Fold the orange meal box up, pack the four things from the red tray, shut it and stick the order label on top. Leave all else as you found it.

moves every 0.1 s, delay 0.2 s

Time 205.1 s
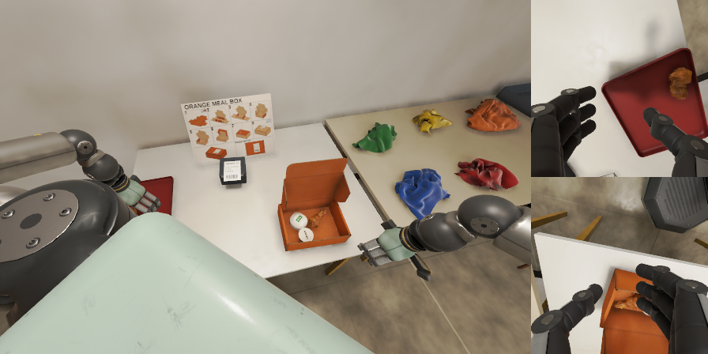C553 R590651301491598518412500452040t500470645i523528647m500528647r477528647e639561232 L391659340501600500404501529057t500538645i523464647m500464647r477464646e371549280 E532553

L454505508500497501500e502503511
L466511506500498501500
L482517503
L494520500
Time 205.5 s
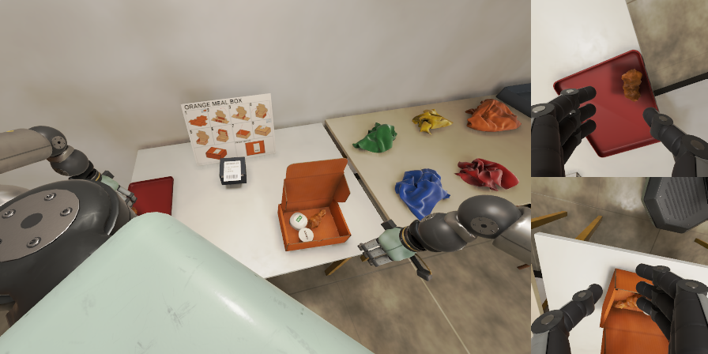C553 R590651301491598518412500452040t500470645i523528647m500528647r477528647e639561232 L368660345500600500403501523057t500538645i523464647m500464647r477464646e371549282 E532553

L500513499
L500504499501499500500
hold
hold
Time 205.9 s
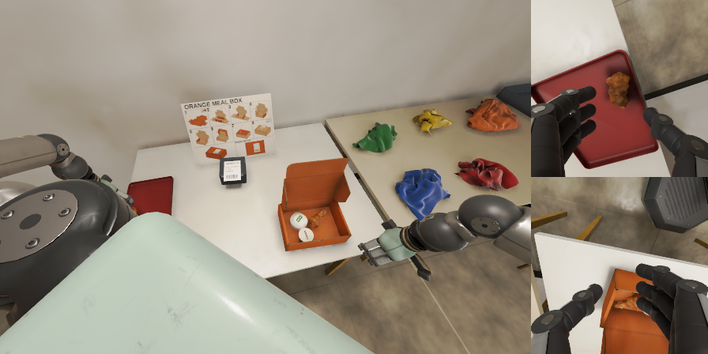C553 R590651301491598518412500452040t500470645i523528647m500528647r477528647e639561232 L363667346500600500402500522057t500538645i523464647m500464647r477464646e372550287 E532553

L500508499500496500500t500498500i500502500m500502500r500501501
L500517500500492500500t500497500i500501500
L500522501500492500500t500494499i500503500m500504499r500503500
L500522500500494500500t500499500i500501500m500501500r500501500
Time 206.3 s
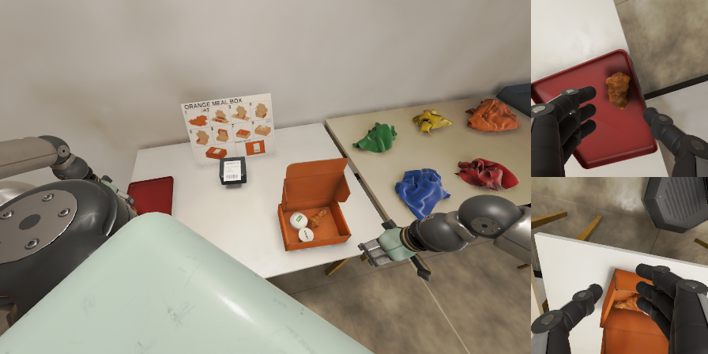C553 R590651301491598518412500452040t500470645i523528647m500528647r477528647e639561232 L363669346500600500402500519056t500538645i523464647m500464647r477464646e372551288 E532553

L500520500500497500500i500501500r500501500
L501518499
L505512498
L509507497e503497507
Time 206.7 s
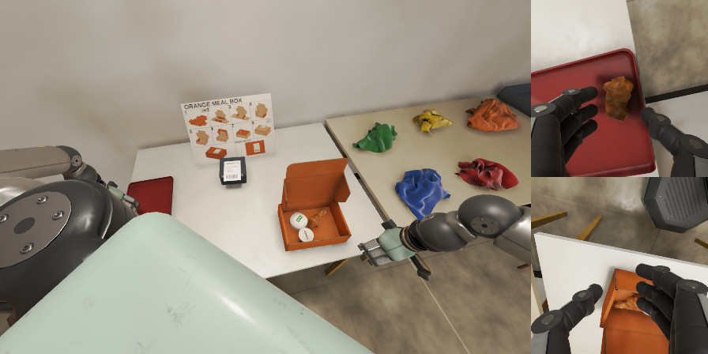C553 R590651301491598518412500452040t500470645i523528647m500528647r477528647e639561232 L363679347500600500401500510051t500535645i523466647m500466647r477466647e374554294 E532553

L510505498e503496508
L509507498e504497510
L506509498e504501511
L503509499e505501512
